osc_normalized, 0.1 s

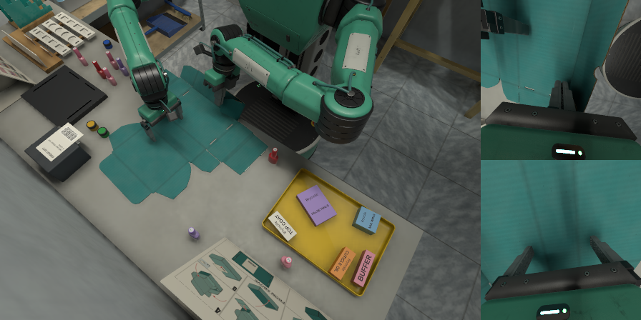R 627 -41 17, 4 1 -100, 100 3 4, 110. L 458 42 62, 26 0 -96, -96 1 -26, 1. Base. Camera 832 481 752, -33 -31 -89, -67 74 -1

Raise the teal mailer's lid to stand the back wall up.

[0.016, -0.005, 0.076, 0.001, 0.013, -0.031, -1.00, 0.046, -0.091, -0.038, 0.001, 0.069, 0.002, 0.25, 0.000, 0.000, 0.000]
